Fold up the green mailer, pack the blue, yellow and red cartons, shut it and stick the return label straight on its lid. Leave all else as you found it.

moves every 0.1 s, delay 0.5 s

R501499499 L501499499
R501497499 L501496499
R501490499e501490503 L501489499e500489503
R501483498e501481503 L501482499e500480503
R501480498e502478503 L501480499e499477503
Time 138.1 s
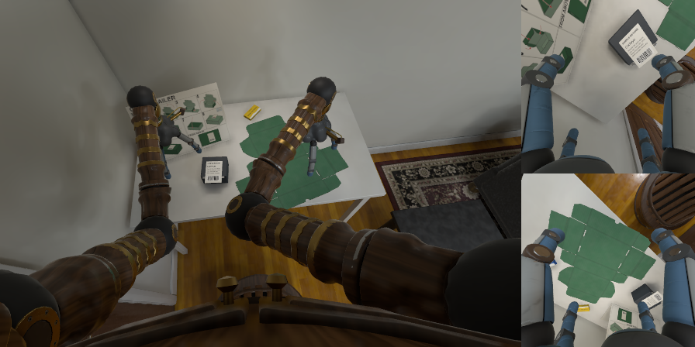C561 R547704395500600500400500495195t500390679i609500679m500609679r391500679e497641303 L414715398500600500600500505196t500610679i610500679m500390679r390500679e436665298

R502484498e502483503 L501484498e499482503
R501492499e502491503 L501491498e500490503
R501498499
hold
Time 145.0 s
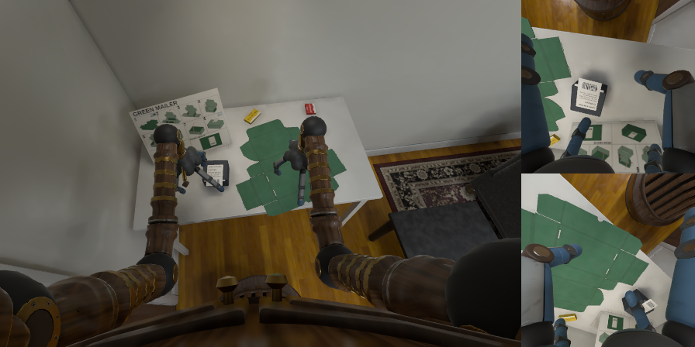C561 R538736384490599499401490495115t500427679i646500657m500561679r354500657e553673280 L435738381508600502437507422115t500573679i646500658m500439679r355500659e437673275

R498510495t500512500m500489487 L507508493503523499500t500487500m500511487
Rt500512496m500488490 Lt500487495m500512489
R500499499t500512491m500488494 L500499499500500500500t500487489m500511493
Rt500510490m500489498 L500499499t500489487m500511497
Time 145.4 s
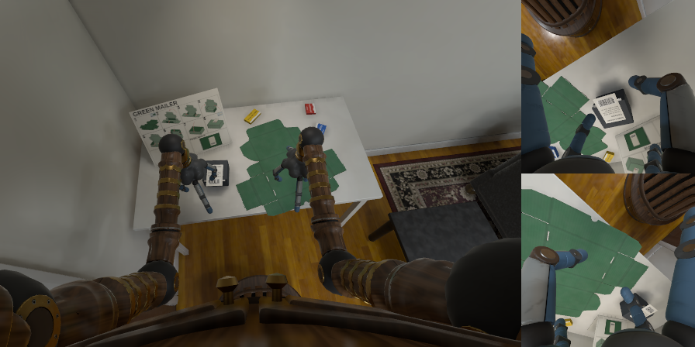C561 R536744381487599499401487495085t500441679i646500657m500546677r354500657e554674277 L440745376512599501404512474086t500559679i646500658m500454678r355500659e438675271

Rt500511488m500494499 L500499499500500500500t500489489m500506499
Rt500512492m500496500 Lt500489494m500504500
Rt500510495 Lt500492497m500502500
R501498498t500507499m500499500 Lt500495499
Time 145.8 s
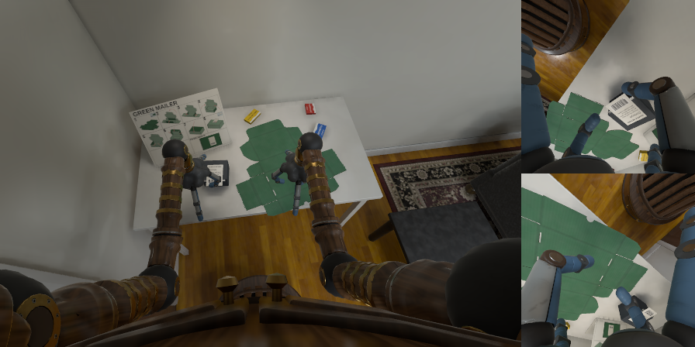C561 R535747380486599499401486495055t500457675i646500657m500531664r354500657e555674276 L442747375514599501401514494054t500542674i646500658m500469664r355500659e438675269

Rt500504500 Lt500496499
Rt500501500 Lt500501501
Rt500502496i498500502m500491494r502500502 Lt500499497i497500502m500510494r501500500
Rt500502500i499500500m500500499r501500500 Lt500498500i501500500m500501500r498500498
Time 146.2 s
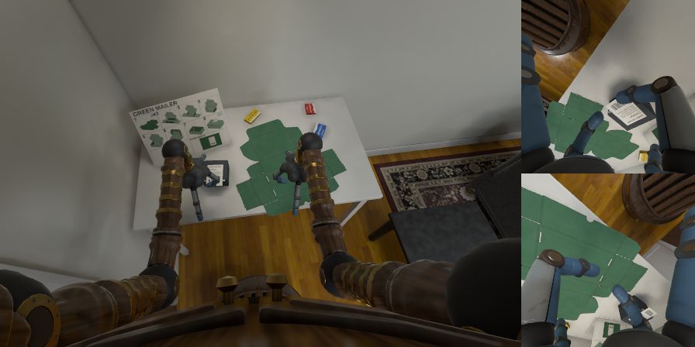C561 R535747380486599499401486495034t500471663i646500657m500524663r354500657e555674276 L442747375514599501401514494034t500529663i646500658m500475663r355500659e438675269

Rm500502501 Li501500499m500499501r497500497 B501498501
Rt500501502i501500499r499500499 Lm500495503 B502493503
Ri505500496r495500496 B505485507
Ri505500496r495500496 Lr496500496 B507476510
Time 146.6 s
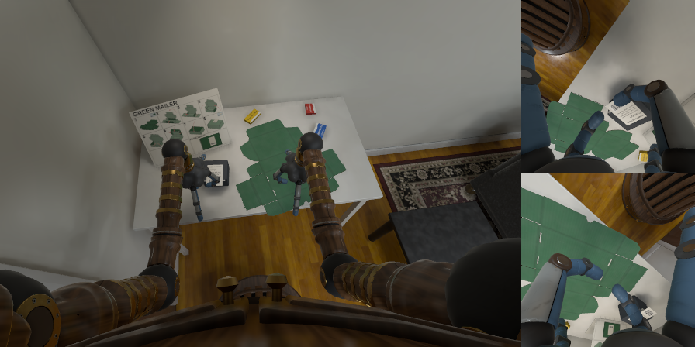C561 R536747380486599499401486495028t500474662i646500657m500522662r354500657e555675276 L442747375514599501401514494030t500527663i645500658m500478662r356500660e438675269

L504499500 B510468514
R504501500500500501500 B512461517
B515455519
B516449521
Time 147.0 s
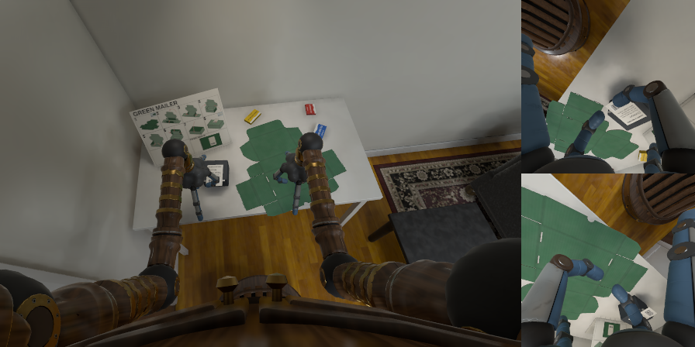C561 R536747380487599499401487495028t500476663i643500660m500524663r357500660e556675277 L443747375514599501401514494028t500524663i646500657m500477663r357500660e440675270

B518445524
R500499499 B519441526
B521438527
B521436528
